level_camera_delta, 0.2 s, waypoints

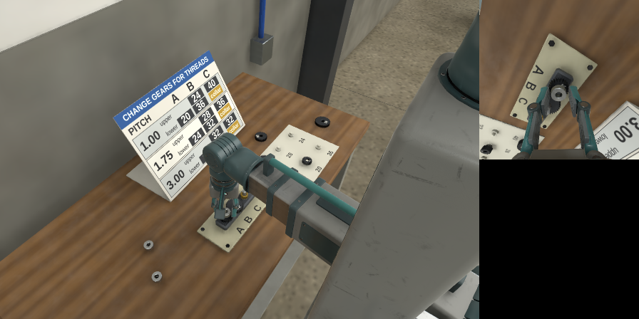R -34 766 522, 0 100 0, -100 0 4, 33. Camera 833, 0 73 68, 100 -1 0

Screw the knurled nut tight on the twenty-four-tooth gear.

R500500500501436500500
